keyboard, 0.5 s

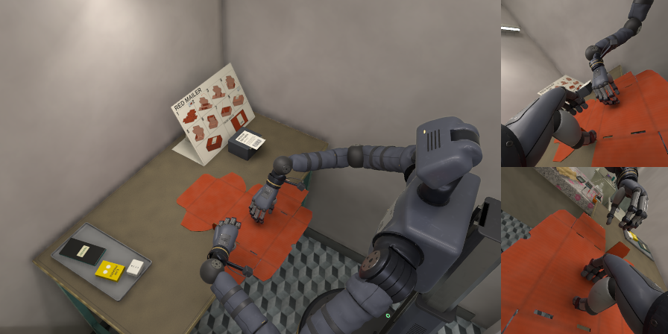R 85 1181 853, 0 100 0, -64 0 -77, 43, tips 15 18 125, 21 76 125, 4 76 125, -12 77 122, -27 78 109. L -30 1099 708, 13 82 56, -19 57 -80, 46, tips 15 -16 124, 21 -78 126, 4 -78 125, -12 -78 122, -27 -81 109. Base. Camera 2019, 2 73 69, 100 -2 0

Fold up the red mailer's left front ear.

R> x4 L> d57 f55 s78
